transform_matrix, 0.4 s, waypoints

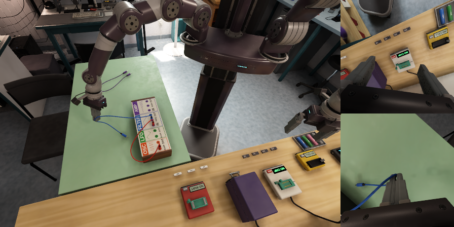R 505 -538 99, 35 -2 -94, -8 -100 0, 2. L 390 327 265, 0 0 -100, 0 100 0, 94. Base. Camera 842 -64 765, -59 -16 -79, -32 95 4
right matrix: 0.935 -0.075 0.346 0.505 -0.072 -0.997 -0.022 -0.538 0.347 -0.004 -0.938 0.099; gripper: 0.002
left matrix: -1.000 0.000 -0.002 0.390 0.000 1.000 0.001 0.327 0.002 0.001 -1.000 0.265; gripper: 0.094
base: 0.000 0.000 0.000

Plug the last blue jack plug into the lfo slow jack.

right matrix: 0.916 0.216 0.338 0.467 0.201 -0.976 0.079 -0.553 0.348 -0.005 -0.938 0.109; gripper: 0.000
left matrix: -1.000 0.000 -0.001 0.390 0.000 1.000 0.001 0.327 0.001 0.001 -1.000 0.265
